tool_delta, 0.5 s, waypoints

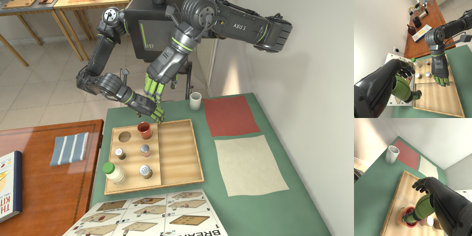R -136 573 421, 0 100 1, 100 0 -7, 85, tips 15 -3 125, 21 96 125, 4 96 125, -13 96 122, -27 95 107. L -53 353 357, 0 100 0, 85 0 53, 52, tips 15 -13 124, 21 -80 126, 4 -80 125, -12 -81 122, -27 -82 109. Base. Camera 1465, -2 82 58, 100 3 0

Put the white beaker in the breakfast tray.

R624641481501500472499t500501500i500500500m500500500r500501500l500502500 L499501500t499501500i500500500m500500500r500500500l499501500 B500500500
